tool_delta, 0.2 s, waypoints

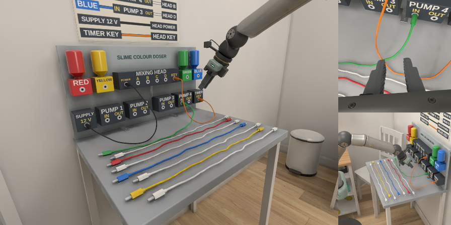R 143 113 769, -47 82 33, 57 -1 82, 26. Camera 287, -1 28 96, 100 4 0

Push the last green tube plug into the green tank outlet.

R498454477508499490500
